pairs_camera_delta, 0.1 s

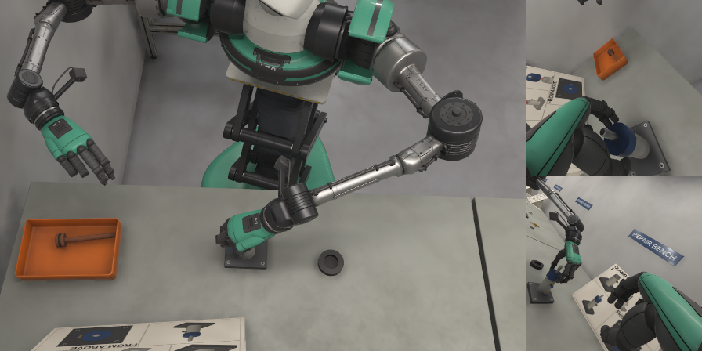R -328 -5 1033, 37 76 53, 58 26 -78, 34, tips 15 22 124, 24 71 125, 6 71 126, -10 40 66, -22 39 59. L -39 136 1115, -1 45 90, 99 -10 6, 56, tips 15 -11 124, 23 -82 125, 6 -83 125, -10 -40 64, -22 -40 57. Base. Camera 1163, 1 -46 -89

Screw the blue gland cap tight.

R: position x=+0 y=+0 z=+0 grip=+1 thumb thumb_x=+0 thumb_y=-1 thumb_z=+0 middle middle_x=+0 middle_y=+0 middle_z=+0 ring ring_x=+0 ring_y=+0 ring_z=+0 little little_x=+0 little_y=+0 little_z=-1 | L: position x=+0 y=-1 z=+0 rotation rx=+0.6 ry=-9.7 rz=-18.0 grip=-1 thumb thumb_x=+0 thumb_y=+0 thumb_z=+0 index index_x=+0 index_y=+1 index_z=+0 middle middle_x=+0 middle_y=+0 middle_z=+0 ring ring_x=+0 ring_y=-1 ring_z=+1 little little_x=+0 little_y=+0 little_z=+1 | base forward=+0 left=+0 turn_left=+0.0
